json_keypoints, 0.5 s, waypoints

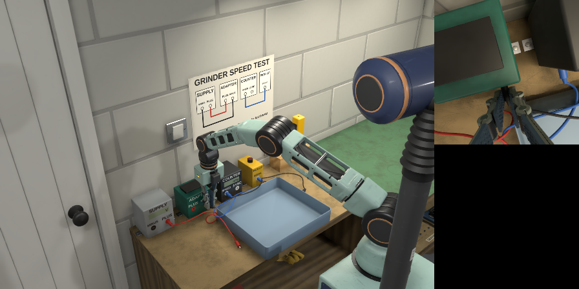R 692 106 59, 8 -1 -100, -1 -100 1, 12. Base. Camera -401 815 1045, 72 -50 -49, -59 -81 -5
{"arm": {"points": [683.0, 106.8, 178.7, 692.6, 121.7, 59.0, 692.4, 90.1, 59.2]}, "base": [0.0, 0.0, 0.000]}

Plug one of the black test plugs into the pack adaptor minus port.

{"arm": {"points": [700.9, 106.3, 177.5, 710.6, 115.4, 57.8, 710.5, 95.4, 57.9]}, "base": [-0.1, 0.0, 0.000]}
